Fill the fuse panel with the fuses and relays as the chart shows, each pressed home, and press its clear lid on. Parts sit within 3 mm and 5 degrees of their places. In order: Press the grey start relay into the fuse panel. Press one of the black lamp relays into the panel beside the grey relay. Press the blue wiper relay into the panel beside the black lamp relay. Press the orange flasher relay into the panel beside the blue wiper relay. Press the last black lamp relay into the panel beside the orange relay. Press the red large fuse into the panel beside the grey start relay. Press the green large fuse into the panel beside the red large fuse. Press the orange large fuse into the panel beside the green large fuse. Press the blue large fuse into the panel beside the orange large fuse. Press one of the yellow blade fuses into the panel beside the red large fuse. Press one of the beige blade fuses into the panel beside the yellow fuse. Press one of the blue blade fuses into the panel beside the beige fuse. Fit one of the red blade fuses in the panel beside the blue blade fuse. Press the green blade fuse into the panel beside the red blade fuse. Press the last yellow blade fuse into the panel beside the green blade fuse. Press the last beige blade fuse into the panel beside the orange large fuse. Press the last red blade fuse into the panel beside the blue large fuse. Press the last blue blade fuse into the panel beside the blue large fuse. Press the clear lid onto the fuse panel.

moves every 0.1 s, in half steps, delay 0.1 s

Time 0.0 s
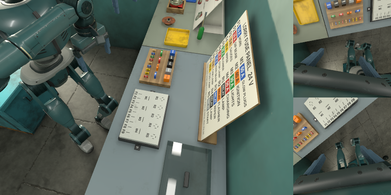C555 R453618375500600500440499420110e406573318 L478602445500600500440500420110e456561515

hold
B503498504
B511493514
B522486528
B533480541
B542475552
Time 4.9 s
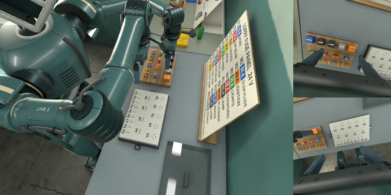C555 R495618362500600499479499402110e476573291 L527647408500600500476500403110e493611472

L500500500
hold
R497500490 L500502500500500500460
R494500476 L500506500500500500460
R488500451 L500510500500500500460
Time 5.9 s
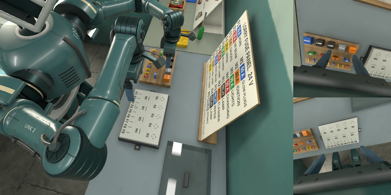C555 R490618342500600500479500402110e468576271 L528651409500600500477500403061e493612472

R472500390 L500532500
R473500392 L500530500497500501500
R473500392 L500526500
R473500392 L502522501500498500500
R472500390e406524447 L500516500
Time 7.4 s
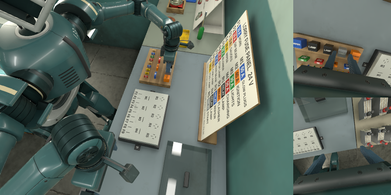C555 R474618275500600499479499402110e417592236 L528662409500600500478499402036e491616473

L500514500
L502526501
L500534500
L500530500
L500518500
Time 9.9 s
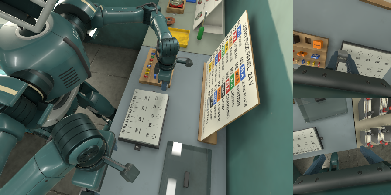C555 R474618276500600499479499402110e417593236 L520655372500600500478500402026e506613446

L475504393
L475502393
L474502395
L474502395
L473504397
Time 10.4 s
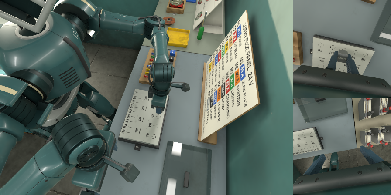C555 R474618276500600499479499402110e417593236 L513656343499600500478500402026e509613419

L474506401
L477508411
L484516439
L492522469498500499500
L499518491
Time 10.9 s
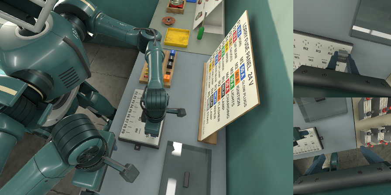C555 R474618275500600499479499402110e417593236 L508659321500600500478500402026e504611396

hold
L500500500
hold
hold
L500500500
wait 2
L497510501
L496518501
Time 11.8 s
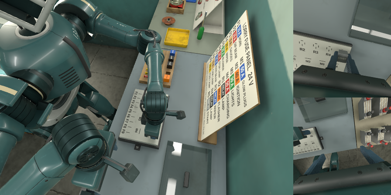C555 R474618276500600499479499402110e417593236 L508660321500600499478499402026e503612395

L497516501502500501500
L500508500
L500508500
L500510500
L500512500
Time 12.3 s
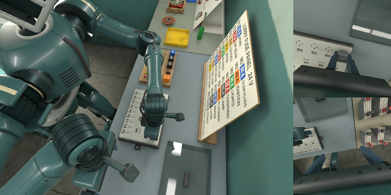C555 R474618276500600499479499402110e417593236 L508663321499600500478500402026e503614394

L500514500
L500512500
hold
hold
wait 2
L500524500
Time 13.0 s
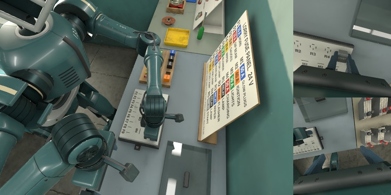C555 R474618276500600499479499402110e417593236 L508665321499600500478500402026e503615395

L500538500
L500534500
hold
R503502497
hold
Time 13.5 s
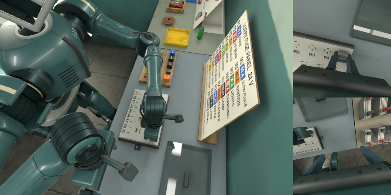C555 R473618276500600499479499402110e417592236 L508667321499600500478500402026e502616395

hold
L500514500
L500502500500500500510
L500498500
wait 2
L500496500
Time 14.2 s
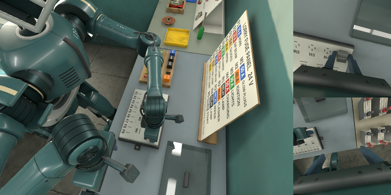C555 R474618275500600499479499402110e417593236 L508666321499600500478500402036e503615395

L501484498e499498502
L501468503e501494503
L505454521e510484519
L513450545
L520468573
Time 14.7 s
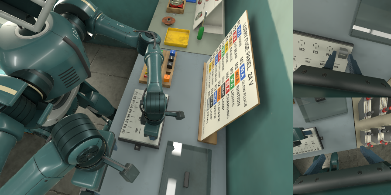C555 R474618275500600499479499402110e417592236 L508660322499600500478500402036e504614396

L525490596
L526504609
L528506610
L529506608
L529504608
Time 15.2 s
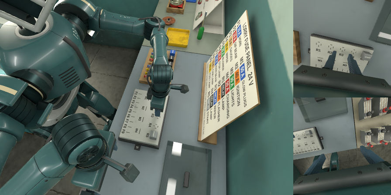C555 R474618276500600499479499402110e417592236 L514656347499600499478499402036e509613421

L526504609
L526504609
L527506608
L529506608
L529504608
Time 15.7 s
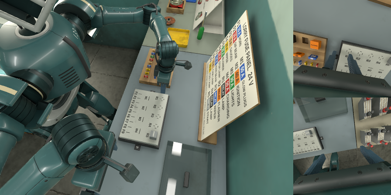C555 R474618276500600499479499402110e417592236 L521657377499600499478499402036e505614449

L528504610
L526504609
L527504608
L527506603
L524510594
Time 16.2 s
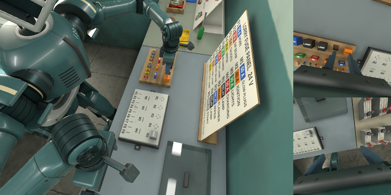C555 R474618276500600499479499402110e417592236 L527658406499600499478499402036e493612471

L515518565
L509524533
L504518512
hold
hold
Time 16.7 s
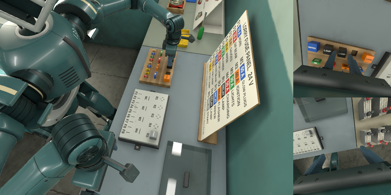C555 R474618275500600499479499402110e417592236 L531663420499600499478499402036e486612480

hold
hold
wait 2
L501512498
L501524496
L501530498
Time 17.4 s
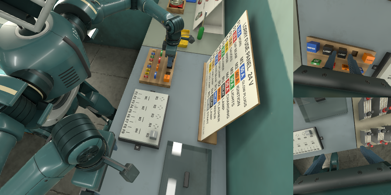C555 R474618276500600499479499402110e417592236 L531664420499600499478499402036e486612480

L500528500
L500518500
L500506500
hold
L499500502500500500463
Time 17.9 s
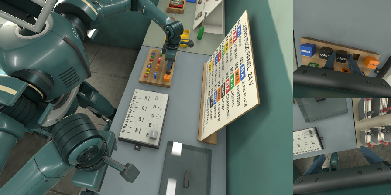C555 R474618276500600499479499402110e417592236 L531669420500600499478499402036e486614479

L500500500
hold
hold
L500498500
L500484500
L500466500
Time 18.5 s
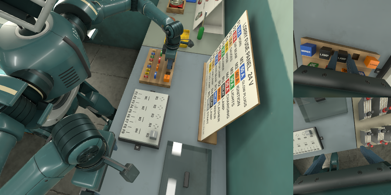C555 R474618276500600499479499402110e417592236 L531669420499600499478499402026e486614479

L500448500
L499438496
L494444470
L486460440
L478478413
